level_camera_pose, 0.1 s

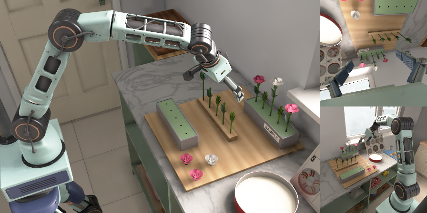R 174 703 935, 33 87 37, -59 -12 80, 138. Base. Camera 1042, -4 64 77, 100 6 0
R543676484533587537441488580138 B500500500

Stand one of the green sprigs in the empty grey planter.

R545681487527589536425496566138
